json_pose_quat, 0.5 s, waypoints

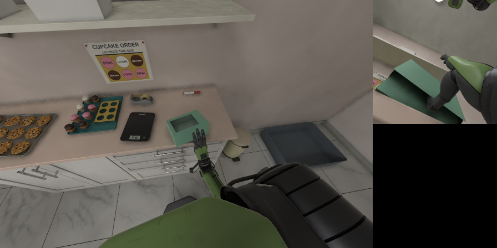R 434 -174 74, 98 3 22, -22 5 97, 96, tips 15 9 116, 27 143 97, 5 147 108, -18 145 97. Base. Camera 119 -25 645, 56 -20 -80, -34 -94 0
{"arm": {"position": [0.434, -0.174, 0.074], "rotation": [0.559, 0.421, 0.462, 0.544], "gripper": 0.096, "thumb": [0.015, 0.009, 0.116], "index": [0.027, 0.143, 0.097], "middle": [0.005, 0.147, 0.108], "ring": [-0.018, 0.145, 0.097]}, "base": [0.000, 0.000, 0.000]}

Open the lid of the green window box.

{"arm": {"position": [0.481, -0.172, 0.073], "rotation": [0.493, 0.492, 0.528, 0.486], "index": [0.026, 0.143, 0.098], "middle": [0.005, 0.146, 0.109]}}
